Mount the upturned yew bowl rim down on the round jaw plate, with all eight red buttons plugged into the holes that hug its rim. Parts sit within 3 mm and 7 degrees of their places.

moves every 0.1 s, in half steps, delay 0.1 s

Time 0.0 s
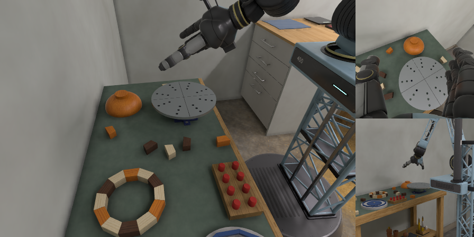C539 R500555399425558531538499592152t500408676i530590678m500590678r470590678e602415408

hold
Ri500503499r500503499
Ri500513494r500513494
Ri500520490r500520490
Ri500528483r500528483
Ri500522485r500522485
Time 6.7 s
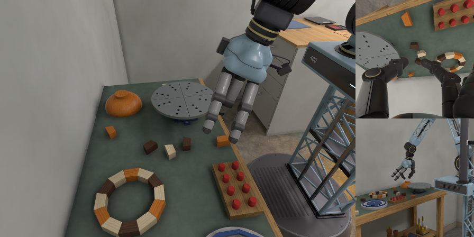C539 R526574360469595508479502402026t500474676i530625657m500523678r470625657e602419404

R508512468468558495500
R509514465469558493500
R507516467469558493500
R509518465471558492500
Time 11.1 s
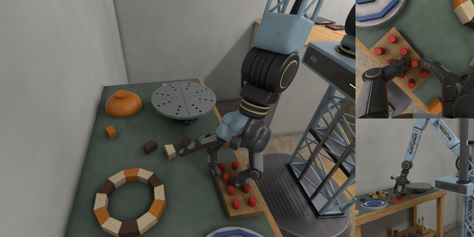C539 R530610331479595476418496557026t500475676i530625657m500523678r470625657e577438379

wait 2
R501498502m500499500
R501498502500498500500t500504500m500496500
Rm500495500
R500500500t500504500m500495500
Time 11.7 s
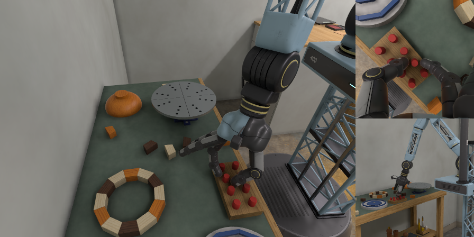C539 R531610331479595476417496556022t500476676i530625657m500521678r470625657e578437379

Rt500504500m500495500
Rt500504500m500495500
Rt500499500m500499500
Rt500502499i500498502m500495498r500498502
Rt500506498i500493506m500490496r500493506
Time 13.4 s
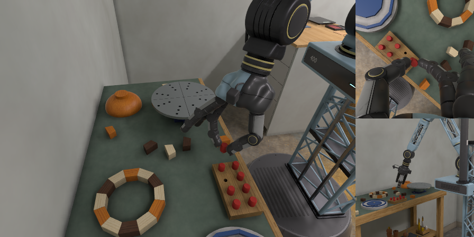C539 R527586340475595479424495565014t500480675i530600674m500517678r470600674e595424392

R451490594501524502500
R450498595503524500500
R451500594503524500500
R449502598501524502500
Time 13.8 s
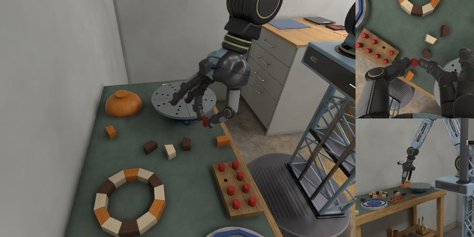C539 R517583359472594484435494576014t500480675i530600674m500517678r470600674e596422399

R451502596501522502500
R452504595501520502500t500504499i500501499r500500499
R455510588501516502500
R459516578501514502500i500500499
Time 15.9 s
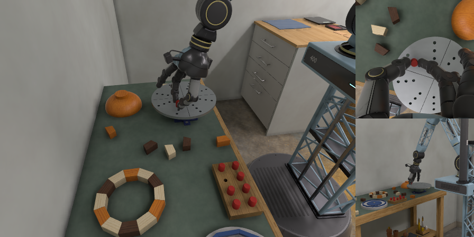C539 R499593392468594492455492589014t500480676i530600673m500517678r470600673e582429409

R500506500
R500506500
R500508500
R501510502
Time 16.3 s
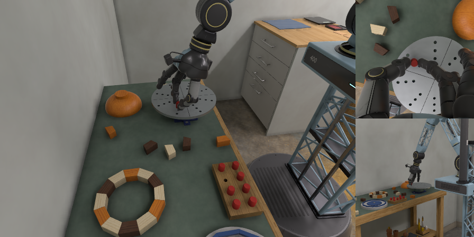C539 R499594392468594492455492589014t500480676i530600673m500517678r470600673e581430409

R500512500
R500510500
R498510501
hold
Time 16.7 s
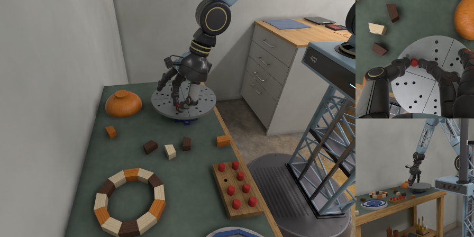C539 R499597392468594492455492589014t500480676i530600673m500517678r470600673e579431409

R500504500
hold
hold
hold
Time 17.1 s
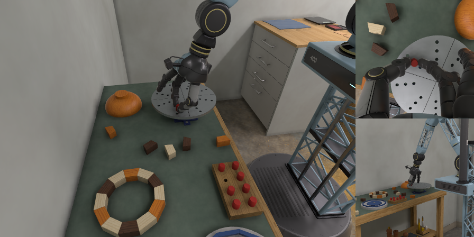C539 R499597393468594492455492589014t500480675i530600673m500517678r470600673e578432409

R501500502500498500500t500502500m500496499
Rt500501500m500499500
Rt500499500m500501500
hold
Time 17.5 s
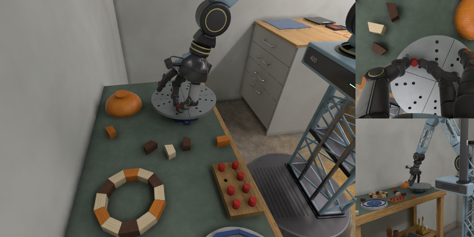C539 R499597393468594492454492589015t500479676i530600673m500517679r470600673e578432410

Rt500498500m500501500
Rm500501500
Rt500494500m500505500
Rt500494500m500504500
Rt500494500
Rt500495500
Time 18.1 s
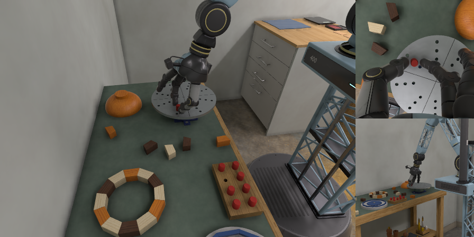C539 R499597393468594492454492589024t500475675i530600673m500522679r470600673e578432410

hold
R499498498500502500500
R500484497500500500500
R504468492t500501500i500505498m500501499r500504498
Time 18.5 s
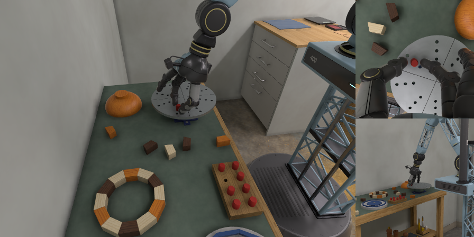C539 R499597393468594492455492589028t500472675i530600673m500523679r470600673e578432410

R519462470t500503500i500513493r500513492
R534470443i500515490r500519488e540478464
R542482424i500516489r500517488e538482451
R547490423499502498500i500513491r500512491
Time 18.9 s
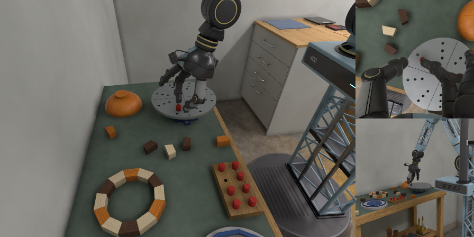C539 R504590384468594491454492589026t500474675i530612666m500523678r470615665e585427406

R547496423r500507495
R545500424499502498500t500500501i500504497r500504497
R544500423499502498500e527496444
R547500418i500502498e529496447
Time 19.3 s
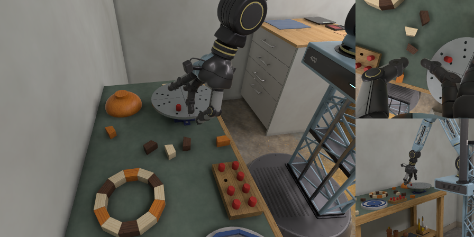C539 R513590368468594491455493589026t500474676i530623659m500523678r470624658e592425394

R552502411499502498500r500503497e530498444
R556512406499504498500e526504439
R552522411e520510434
R544540426499502498500
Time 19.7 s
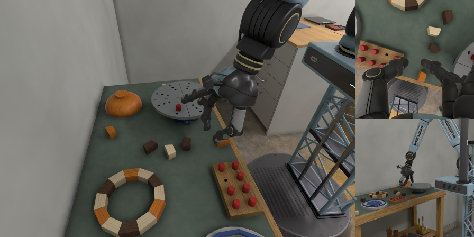C539 R524591350469595491457494590026t500474676i530625657m500523678r470622660e598425382

R534550443
R520554467
R509542485
R502522499
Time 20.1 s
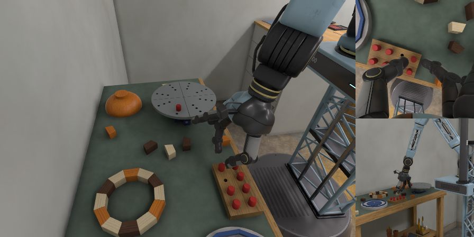C539 R530601339469595491458495591026t500474676i530625657m500523678r470622659e598430367

hold
R501500502
hold
R500504500
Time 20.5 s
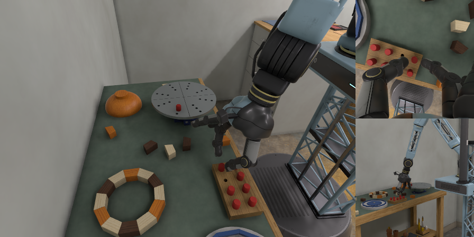C539 R530603339469595491458495591026t500474676i530625657m500523678r470622659e596432364

R498516501
R498528501
R500532500
R500528500t500503500m500499501r500503497
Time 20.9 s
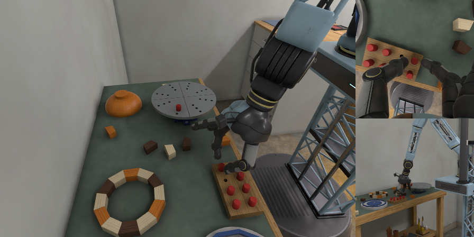C539 R529607339469595491458495591026t500474676i530625657m500523678r470622659e594434362

R500516500t500506500m500496501
R500508500m500495500
Rt500506500m500494500r500503497
Rt500506500m500494500
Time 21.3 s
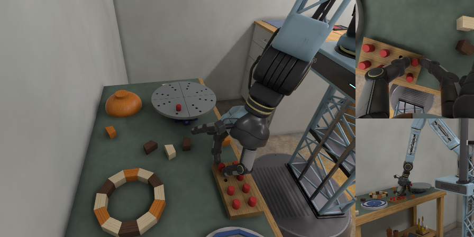C539 R530610339469595491458495591018t500479676i530625657m500520678r470621660e592437359

R500500500t500503500m500498500
Rt500503499i500499501m500495498r500503497
Rt500505497i500494505m500490495r500500499
Rt500507497i500493506m500488495r500496504
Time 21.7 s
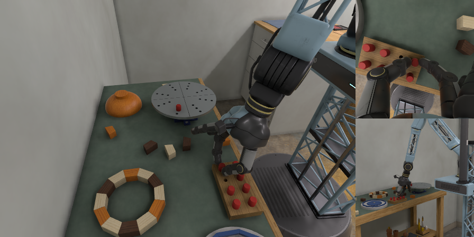C539 R530610339469595491458495591014t500481676i530624657m500518679r470620661e592437359

R500498500t500506497i500493506m500490496r500493505
R500490500t500507498i500492506r500493505
R500480500t500506498i500492506m500491497r500492505
R500464503i500492506r500492505
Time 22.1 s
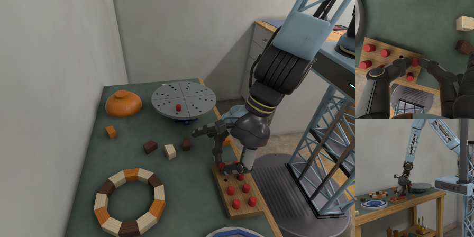C539 R530609339469595491458495591013t500481676i530615665m500517678r470612667e593436359

R498448507498502501500i500492505r500492505
R495432519500504500500r500493504
R490422536500506500500m500492497
R483430559502506499500i500496502
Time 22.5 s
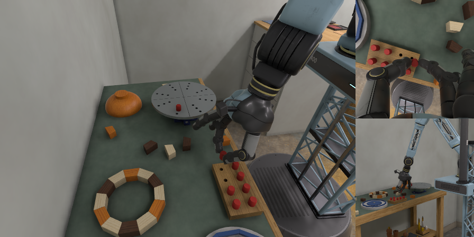C539 R529597342469595491460495591013t500481676i530606671m500517678r470603673e598430367

R479448580503508500500i500495502r500497501
R474470594503508500500
R473486599501510502500i500496502
R471496603501510502500
